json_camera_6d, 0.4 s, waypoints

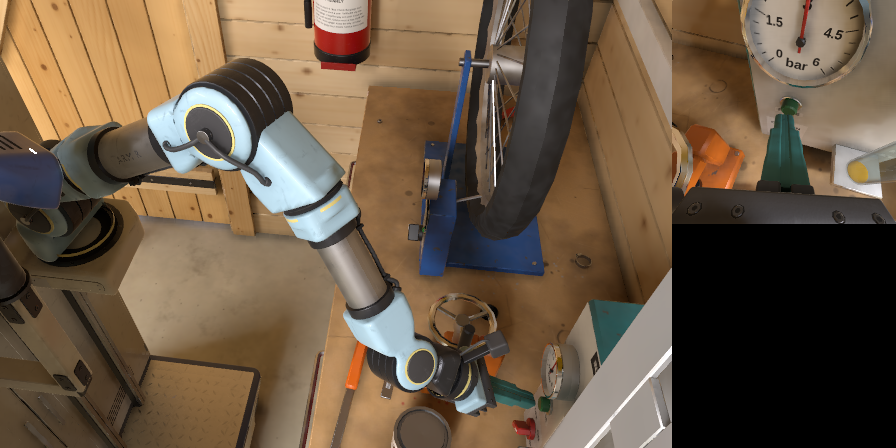R 277 257 826, 80 37 48, 6 74 -67, 0. Camera 1715, -1 -67 -74
{"arm": {"position": [0.277, 0.257, 0.826], "rotation": [0.601, -0.563, -0.567, 0.064, 0.741, -0.668], "gripper": 0.000}}

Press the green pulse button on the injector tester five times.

{"arm": {"position": [0.288, 0.258, 0.824], "rotation": [0.601, -0.563, -0.568, 0.063, 0.741, -0.668], "gripper": 0.000}}
